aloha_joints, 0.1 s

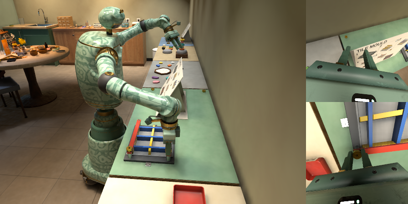R joints 37 88 -38 62 -116 96 131, 350 -710 66, -1 0 -100, 13 99 0, 25. L joints 121 35 -89 103 -110 75 10, 555 49 333, 47 -43 -77, -67 -74 0, 40. Torso joints 281. Base. Camera 221 -1408 652, 9 89 -45, 99 -11 -2
[2.113, 0.605, -1.552, 1.798, -1.924, 1.314, 0.172, 0.37, 0.647, 1.531, -0.662, 1.074, -2.029, 1.678, 2.280, 0.23, 0.281, 0.000, 0.000, 0.000]

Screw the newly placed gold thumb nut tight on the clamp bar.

[2.111, 0.604, -1.552, 1.795, -1.923, 1.313, 0.170, 0.37, 0.642, 1.529, -0.649, 1.071, -2.024, 1.674, 2.607, 0.17, 0.281, 0.000, 0.000, 0.000]
